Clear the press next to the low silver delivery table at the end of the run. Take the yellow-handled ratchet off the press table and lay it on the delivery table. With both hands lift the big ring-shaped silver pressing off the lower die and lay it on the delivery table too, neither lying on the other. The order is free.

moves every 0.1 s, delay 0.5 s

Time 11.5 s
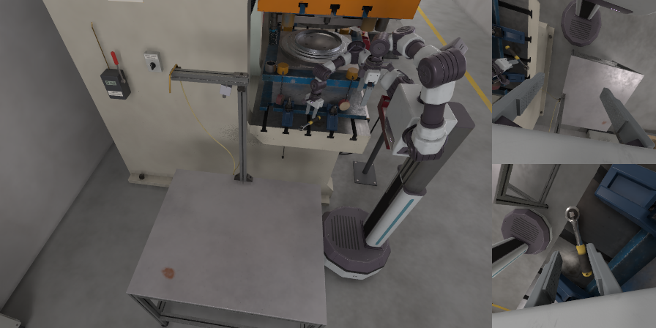C550 R603786595496600496437500578044e656689619 L627682501500600500486500401104e649612436

R500525506500501500500
R500525503
R500522500
R500519499
R500513498
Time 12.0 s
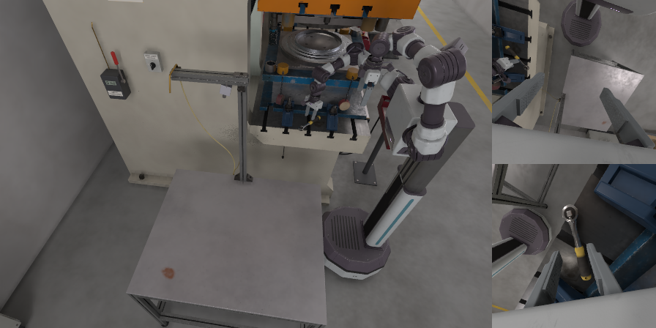C550 R603793598496600496437500578044e655692618 L627682501500600500486500401104e649612436

R501508498
hold
R501500499
hold
hold
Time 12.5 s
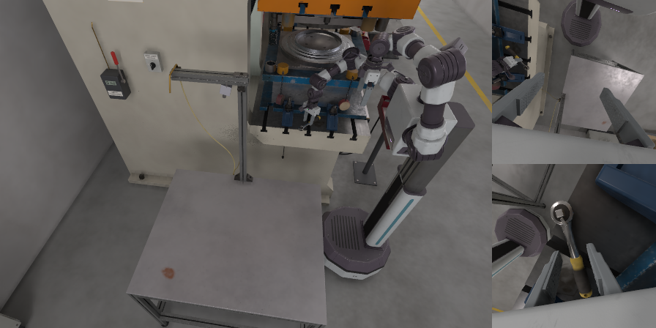C550 R602805599496600496438501578044e652698617 L627682501500600500486500401104e649612436

R501500499
R501502499
R500504499
R500504499
R501504499
R501504499
R501505499
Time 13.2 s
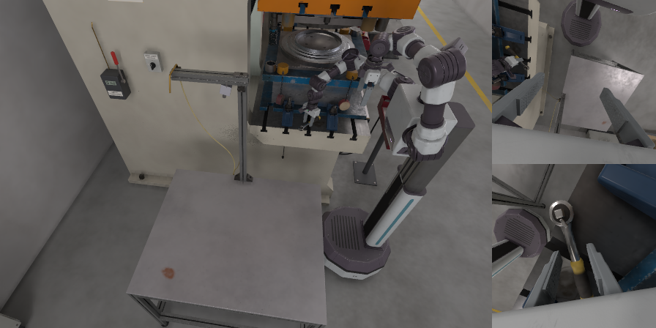C550 R602807598496600496438500578044e652699617 L627682501500600500486500401104e649612436

R501504498
R501504498
R501499499
hold
hold
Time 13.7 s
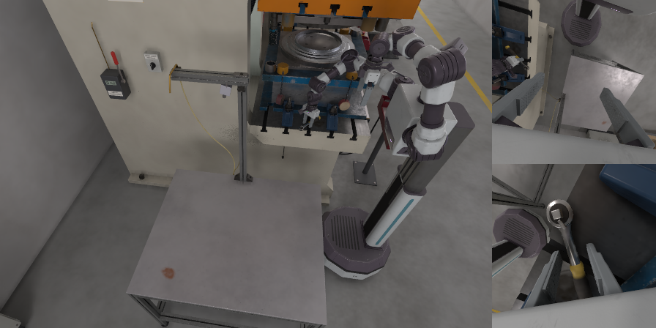C550 R602809599496600496438500578044e651701616 L627682501500600500486500401104e649612436

hold
hold
hold
R501499499500500500460
R501499499500500500460
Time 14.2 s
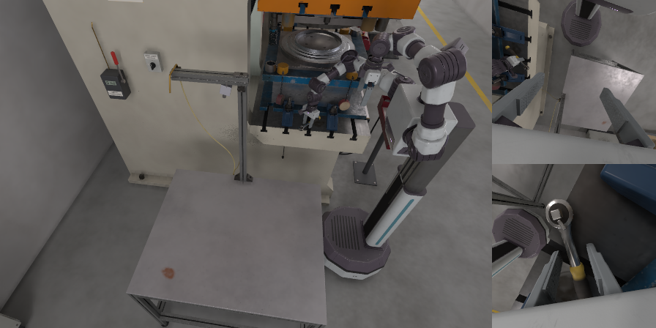C550 R602810599496600496438500578044e651701616 L627682501500600500486500401104e649612436

R501499499500500500460
R501499498500500500465
hold
hold
hold
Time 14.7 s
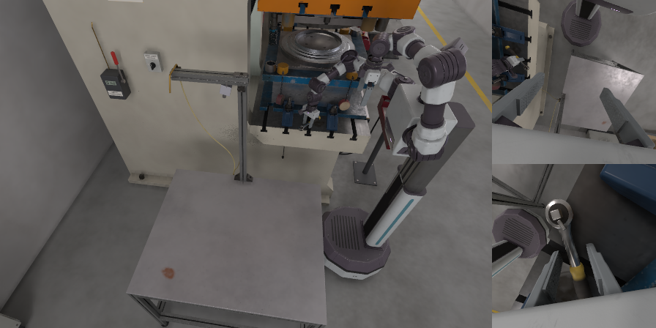C550 R602810599496600496438500578039e651701616 L627682501500600500486500401104e649612436

hold
hold
hold
hold
hold
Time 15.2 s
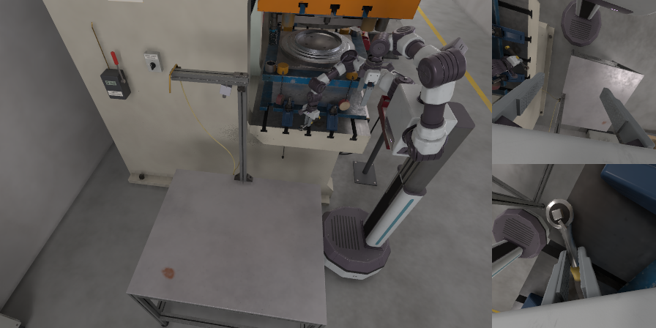C550 R602810598496600496438500579016e651701616 L627682501500600500486500401104e649612436

R501495499
R501491499
R500484498
R500479497
R501472496
R500469493500501500500
